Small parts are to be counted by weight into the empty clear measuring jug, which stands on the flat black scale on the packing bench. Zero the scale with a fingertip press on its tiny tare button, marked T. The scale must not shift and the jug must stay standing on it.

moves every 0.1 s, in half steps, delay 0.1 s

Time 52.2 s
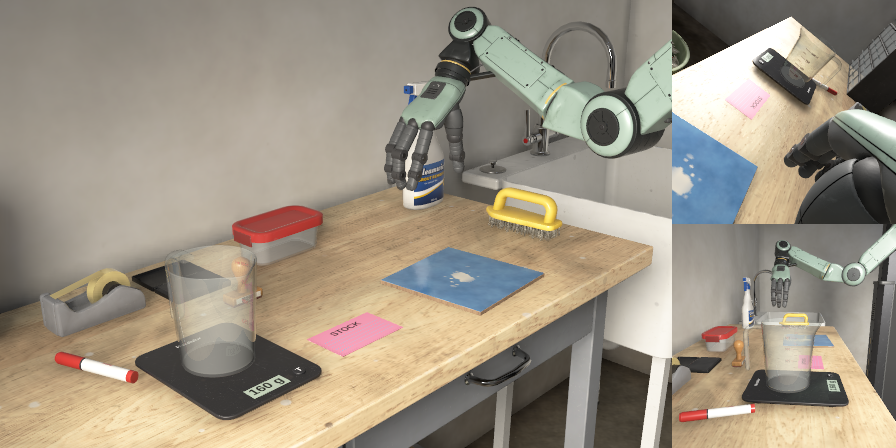C519 R541599604500600500427500431115t519487648i527625649m505626650r484626645e608569564

hold
Rt508504502i500504499m500501500
Rt544531501i502518492m500511498r500505499
Rt569567485i505534480m500527495r498514495
Rt561597460i506540471m500541486r496535482
Rt514604444i505529476m501543476r495535480
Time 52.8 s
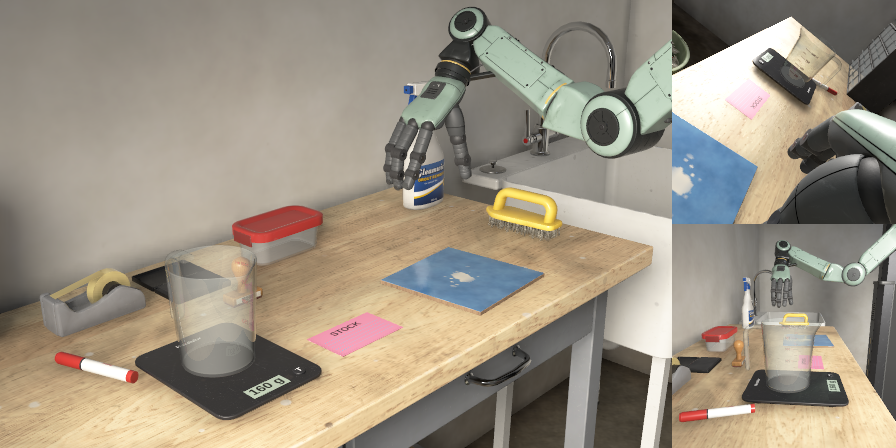C519 R541599604500600500427500431087t590548634i531655633m505653645r482643640e608569564

Rt480575455i503515485m501524484r496529479
Rt477536479i501506494m501512489r498511491
Rt490509496i499497503m500504496r499503497
Rt497491507i491470524m499473517r500489509
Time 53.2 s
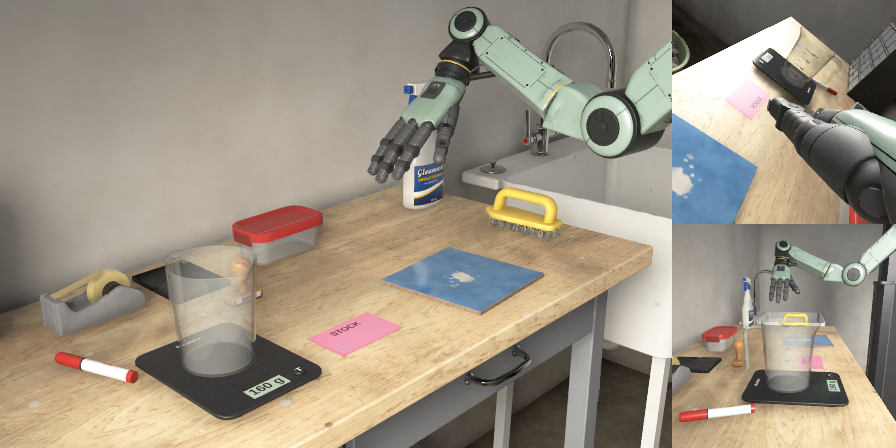C519 R541599604500600500427500431035t574620592i534670619m506679627r478670621e608569564

Rt490474514i488431535m499416521r503434523
Rt477458513i491404525m501382482r507390494
Rt463448500i497423508m503408447r508398455
Rt466457491m502457449r505446438
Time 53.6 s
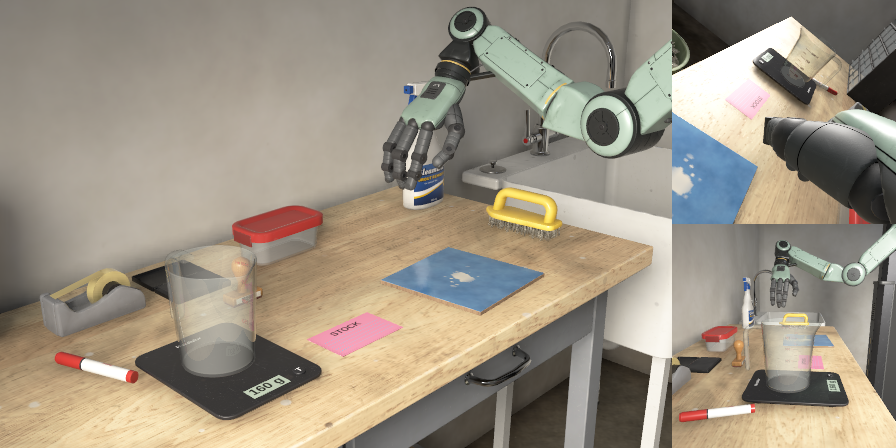C519 R541599604500600500428500431000t557589606i521587654m506573632r484578634e608569564

Rt478476492m501491477
Rt488489495i500497499m501498492
Rt492498495i500498499m500500495r500500496
R493500484499504502500t497499496i500497499m500500496
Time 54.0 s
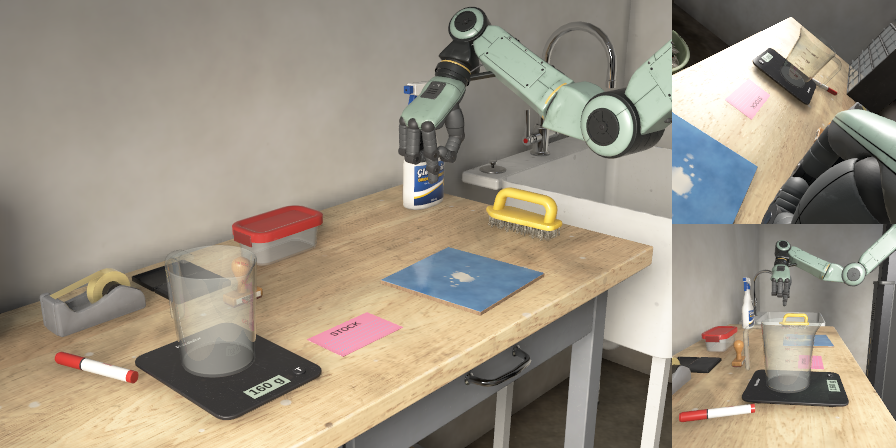C519 R541599604500600500428500431000t529553600i523560650m508552592r487548581e608569564

R481502460499510504500i500499500
R468504434498514506500
R461504414499518508500t499501498
R457504406499522508500
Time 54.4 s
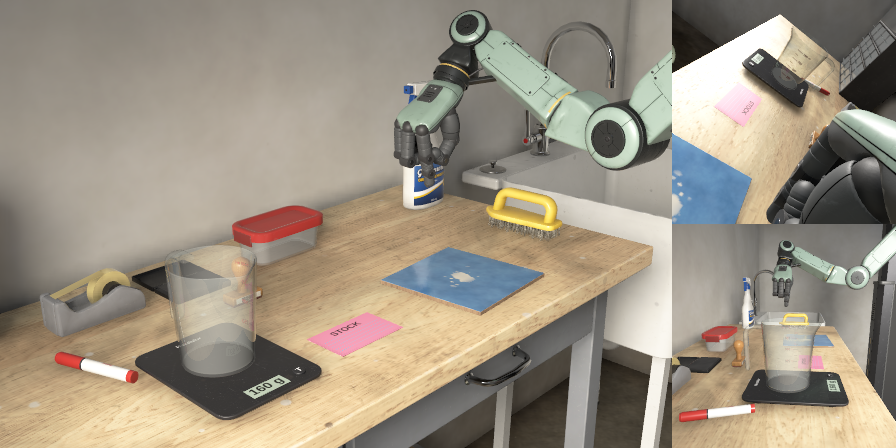C519 R534600591496600499421496439000t527553597i523558649m508552590r487548580e609577554

R456502403497522507500
R459500402496522509500
R459502402496522509500
R459502402496522509500
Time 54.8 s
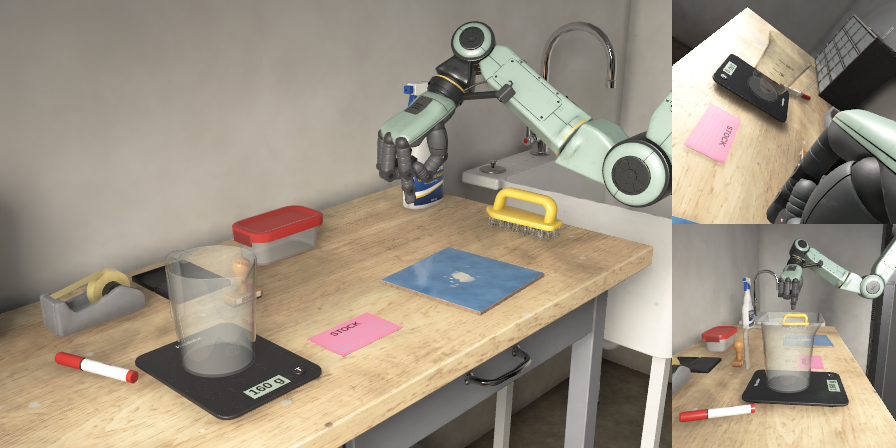C519 R526600572491600499413491452000t527553596i523558649m508552590r487548580e613585539

R459500402498522510500
R461502403498522510500
R461504403496522509500
R459504402496522509500
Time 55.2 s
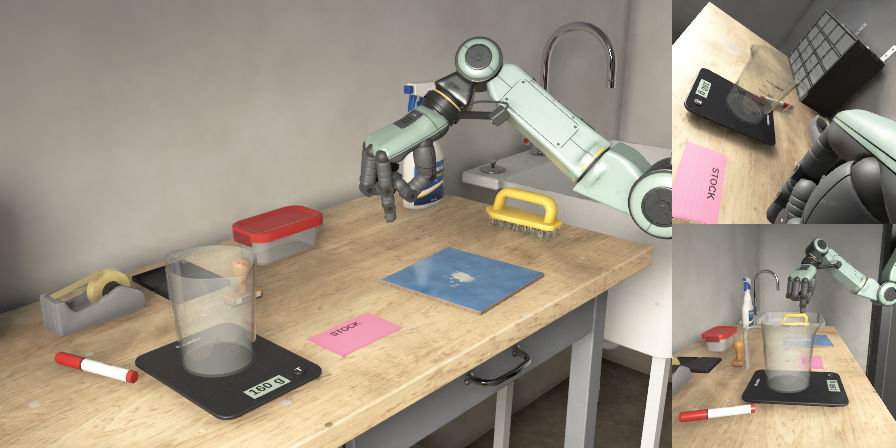C519 R516601550484599499406485468000t527553596i523558649m508552590r487548580e617591525

R459506402498522510500
R458508404498520510500
R458510404496520509500
R455516405496522509500
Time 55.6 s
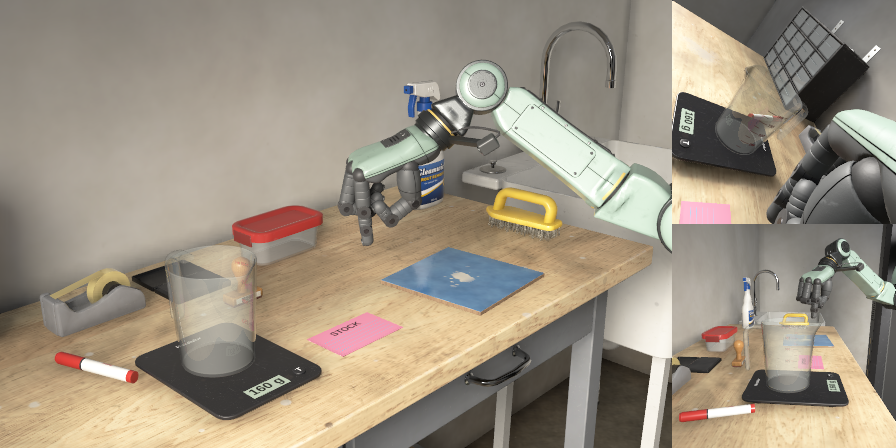C519 R507602528478598501404478485000t527553596i523558649m508552590r487548580e620593515

R455520407498522510500
R454528409498522510500
R451538412498522510500
R447552426498522510500
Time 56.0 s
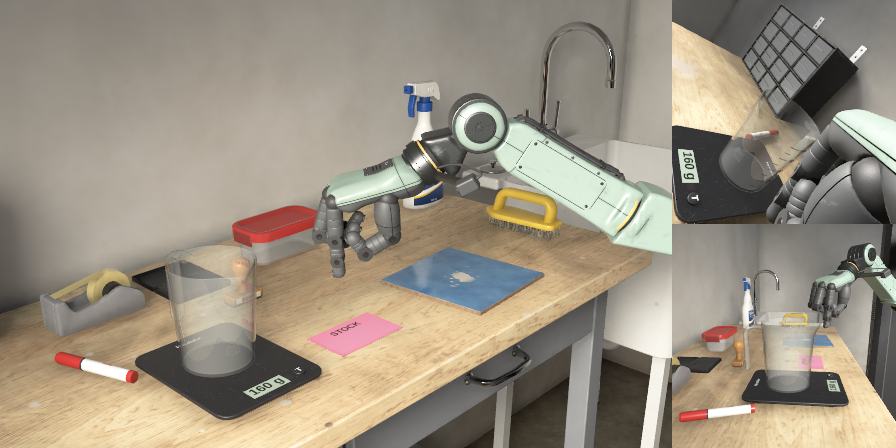C519 R496607508472596503404472502000t527553596i523558649m508552590r487548580e620593507

R448566441496522509500
R457568462497518507500
R470558484500514506500
R484540498500508504500
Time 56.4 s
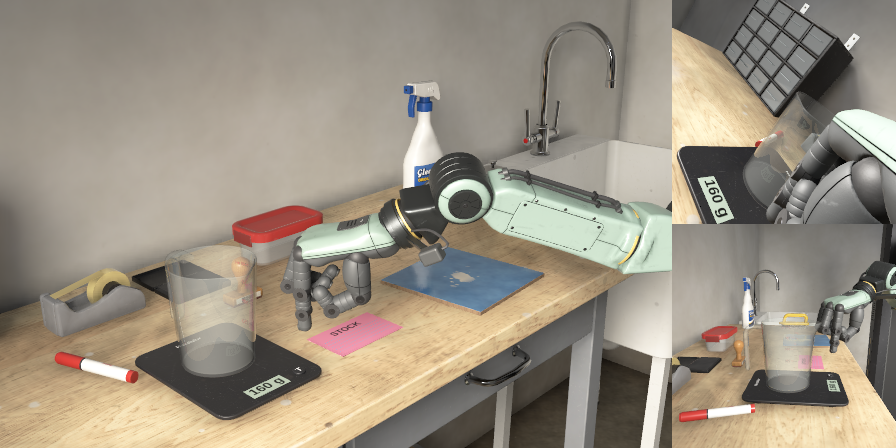C519 R485622496467594507408466518000t527553596i523558649m508552590r487548580e617592503

hold
hold
hold
R499502502
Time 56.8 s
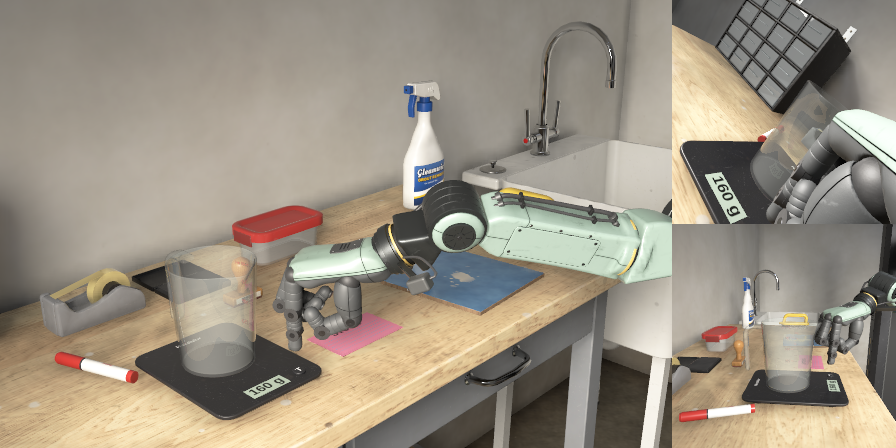C519 R484624496466594507408465519000t527553596i523558649m508552590r487548580e617592502

hold
hold
R499500502500502500500
hold
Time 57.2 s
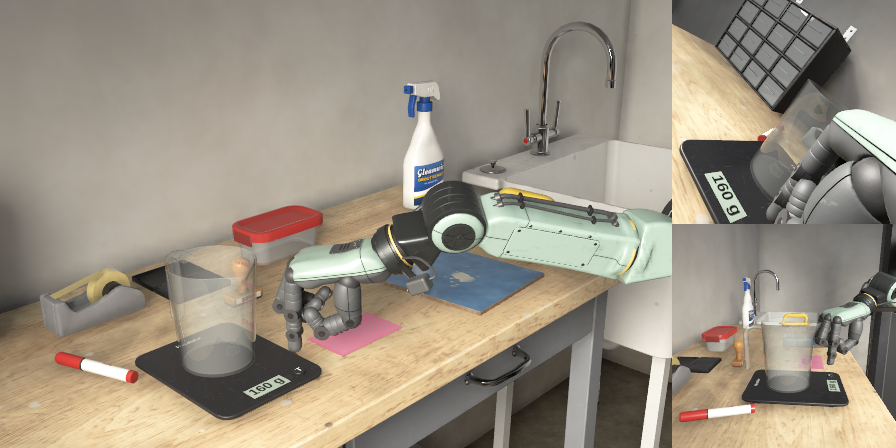C519 R484624496466594507408465519000t527553596i523558649m508552590r487548580e617592502

hold
R500502500
R502506501
R502508501
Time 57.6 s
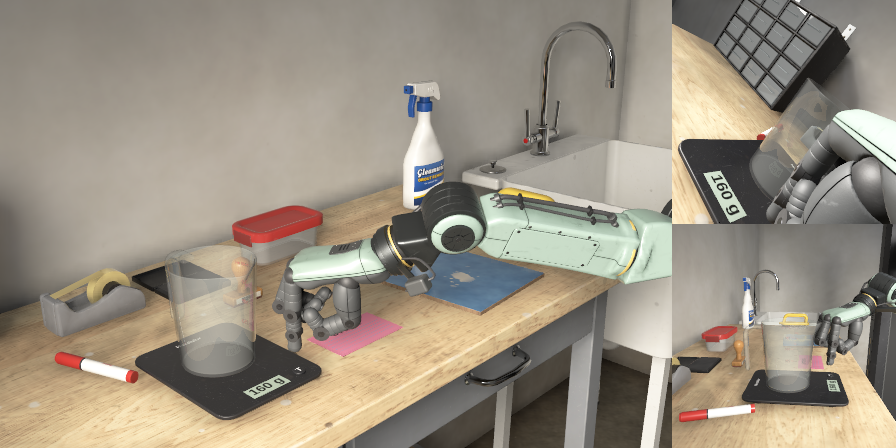C519 R484625496466594507408465520000t527553596i523558649m508552590r487548580e617592502

R504510501
R504510501
R502510501
R502510501
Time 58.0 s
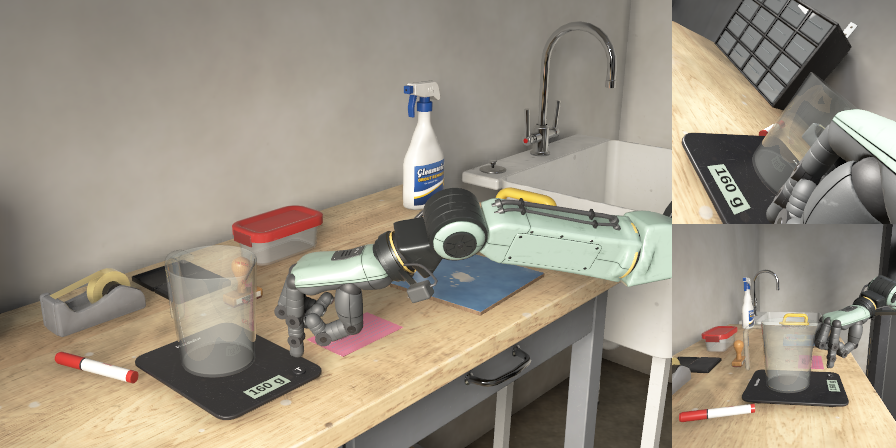C519 R485627497466594507408465520000t527553596i523558649m508552590r487548580e618593503

R502510501
R502510501
R502510501
R503510499
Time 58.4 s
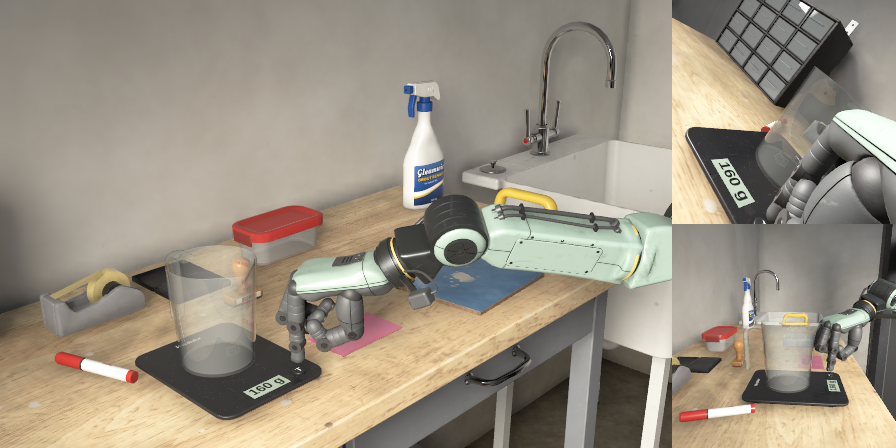C519 R485629497466594507408465520000t527553596i523558649m508552590r487548580e618593503

R501510498
R500510500
R500510500
R500510500
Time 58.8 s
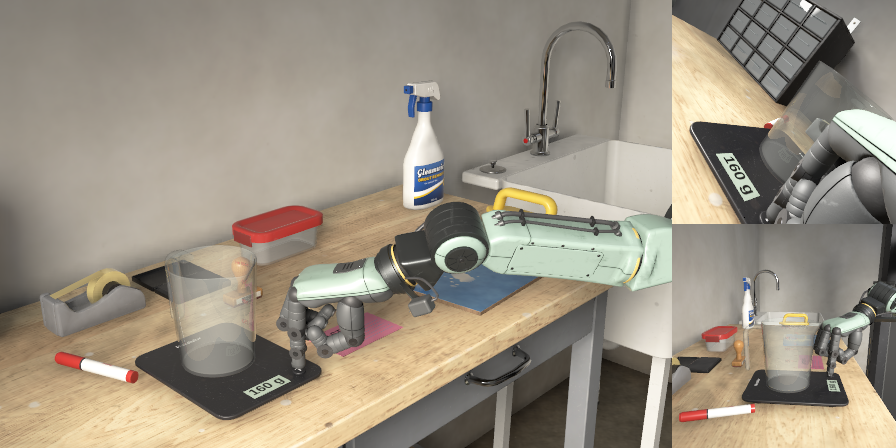C519 R485632497466594508408465520000t527553596i523558649m508552590r487548580e618593503

R500510500i500499500
R500510500
R500500500
hold
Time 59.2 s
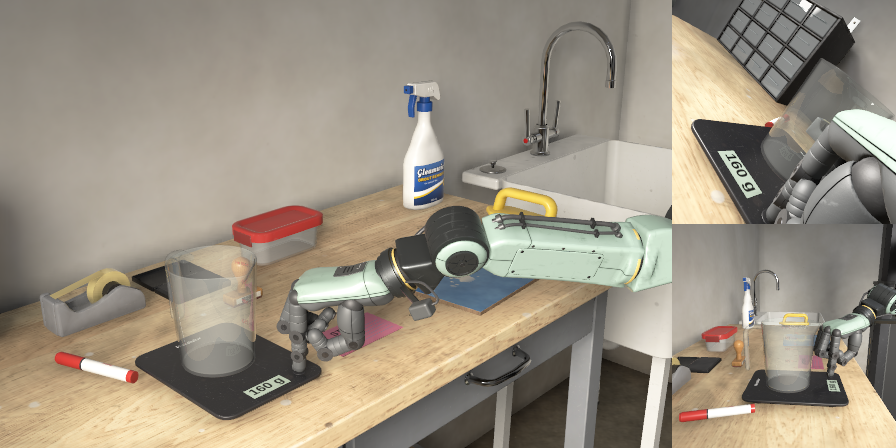C519 R485632497466594507409465520000t527553596i523558649m508552590r487548580e619593503

hold
hold
hold
hold
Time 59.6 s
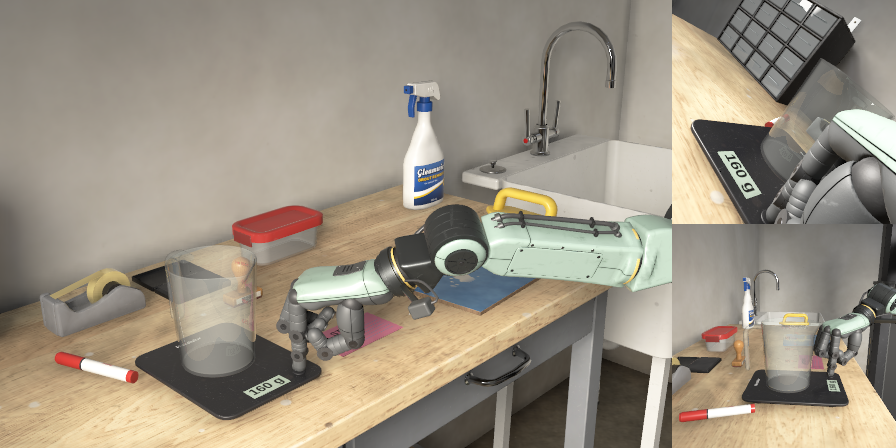C519 R485632497466594507408465520000t527553596i523557649m508552590r487548580e618593503

R500480500
R503456499
R512428496
R528410494
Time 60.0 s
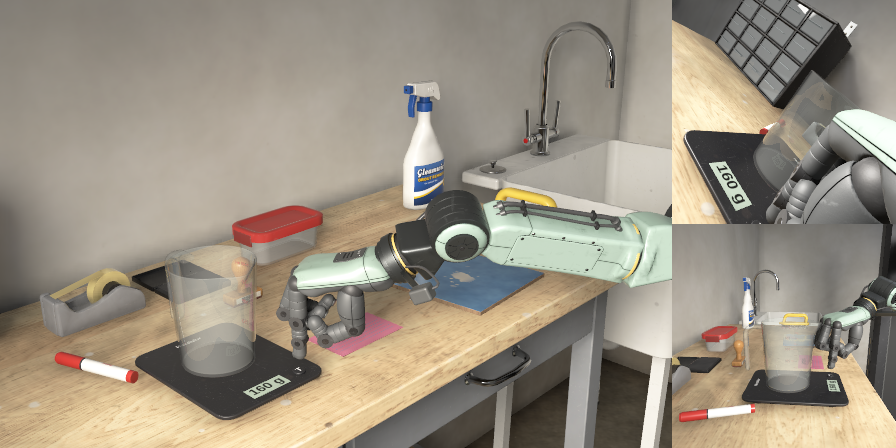C519 R486622496466594507408465520000t527553596i523557649m508552590r487548580e619593503

R548410487
R560418483499500497500
R563436482
R553456484
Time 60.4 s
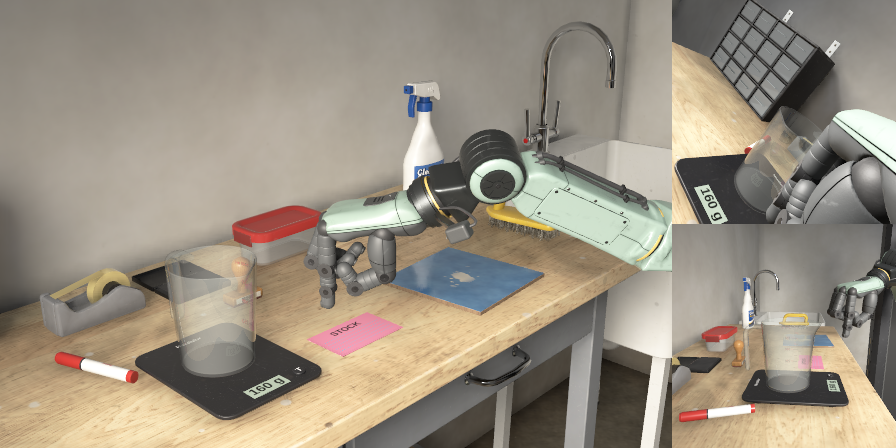C519 R500604493466594507408465520000t527553596i523557649m508552590r487548580e625595502

R531476493
R510492497
hold
hold
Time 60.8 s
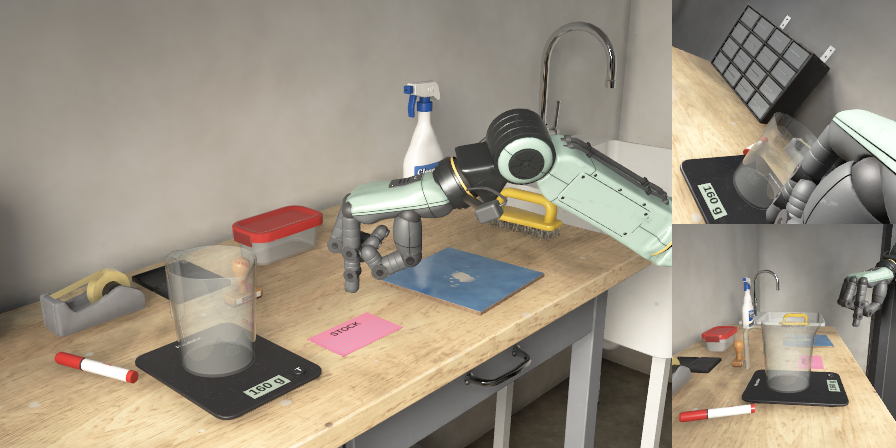C519 R503602492467594507408466520000t527553596i523557649m508552590r487548580e627595502

hold
hold
R501498498
R501498498
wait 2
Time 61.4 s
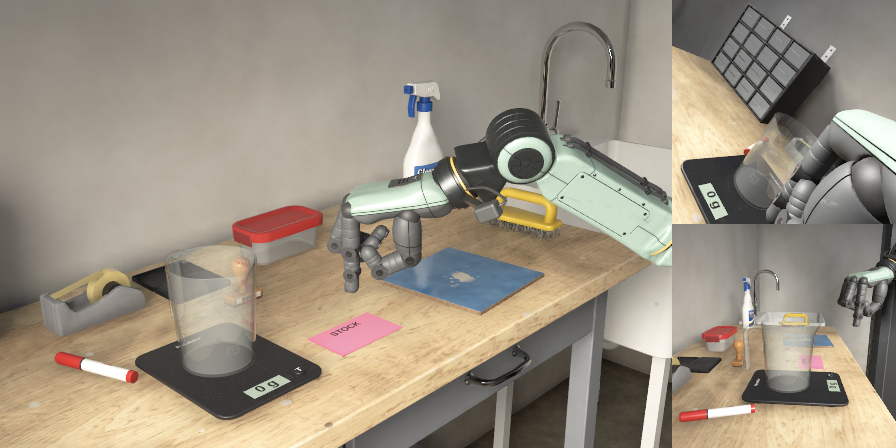C519 R503602492467594507408466520000t527553596i523557649m508552590r487548580e627595502

hold
hold
hold
hold
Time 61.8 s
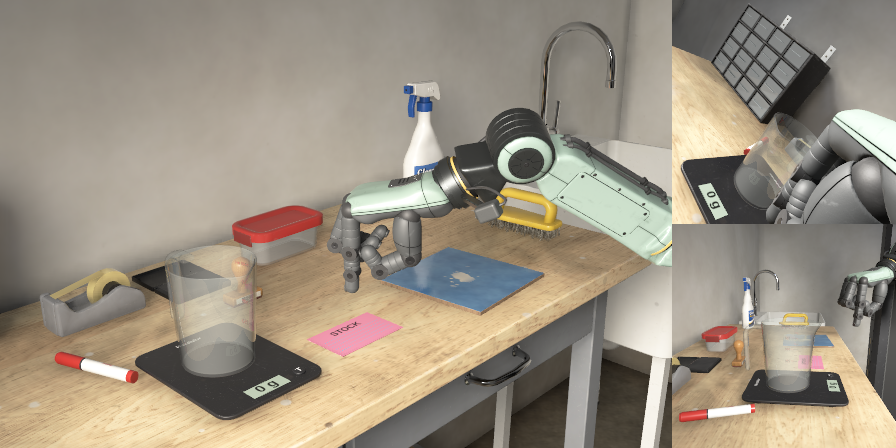C519 R503602492467594507408466520000t527553596i523557649m508552590r487548580e627595502

hold
hold
hold
hold
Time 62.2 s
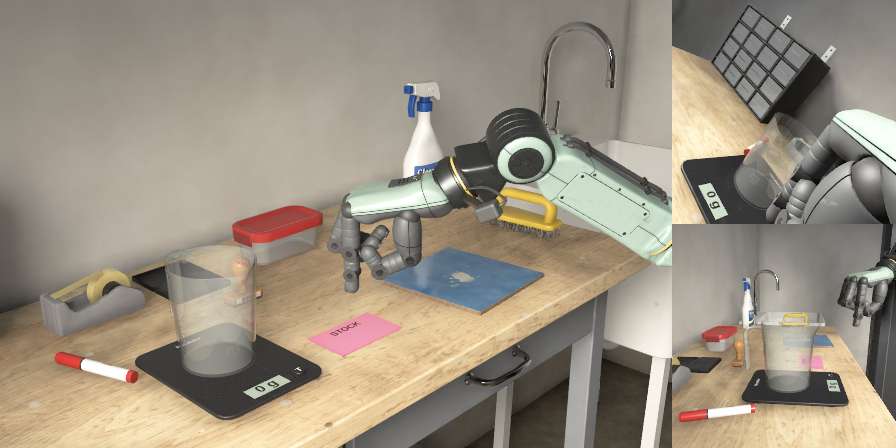C519 R503602492467594507408466520000t527553596i523557649m508552590r487548580e627595502

done
